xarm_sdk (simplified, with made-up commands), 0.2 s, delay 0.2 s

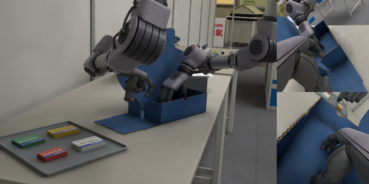R 327 -20 837, 0 1 -100, -13 99 1, 70, tips 15 4 124, 24 88 126, 5 89 125, -15 89 122, -37 89 109. L 253 188 908, 3 -12 -99, -27 95 -12, 28, tips 16 -17 109, 24 -76 110, 5 -43 75, -11 -40 66, -27 -38 59. Base. Camera -808 824 1242, 83 -50 -24, -51 -86 3
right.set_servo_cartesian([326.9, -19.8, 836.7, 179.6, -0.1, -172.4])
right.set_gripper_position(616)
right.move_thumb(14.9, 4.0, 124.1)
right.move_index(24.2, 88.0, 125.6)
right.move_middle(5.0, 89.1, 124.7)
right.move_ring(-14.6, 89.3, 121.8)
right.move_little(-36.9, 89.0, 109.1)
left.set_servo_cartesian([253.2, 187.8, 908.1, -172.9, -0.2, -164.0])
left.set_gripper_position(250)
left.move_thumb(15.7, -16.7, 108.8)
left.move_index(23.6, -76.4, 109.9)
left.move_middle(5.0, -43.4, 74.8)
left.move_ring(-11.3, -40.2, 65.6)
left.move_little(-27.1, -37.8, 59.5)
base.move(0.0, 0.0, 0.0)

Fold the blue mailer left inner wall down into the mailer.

right.set_servo_cartesian([324.3, -21.8, 822.0, 179.8, -0.1, -172.4])
right.set_gripper_position(483)
right.move_thumb(15.0, 6.9, 124.8)
right.move_index(24.2, 86.9, 125.6)
right.move_middle(5.0, 88.8, 125.3)
right.move_ring(-14.7, 88.9, 121.7)
right.move_little(-36.7, 88.7, 109.4)
left.set_servo_cartesian([252.2, 271.3, 852.6, -173.8, 0.3, -164.6])
left.set_gripper_position(251)
left.move_thumb(15.6, -16.3, 108.8)
left.move_index(23.5, -76.6, 110.0)
left.move_middle(5.0, -43.5, 74.5)
left.move_ring(-11.5, -40.2, 65.1)
left.move_little(-27.1, -37.8, 59.7)
base.move(-0.1, 0.0, 0.0)
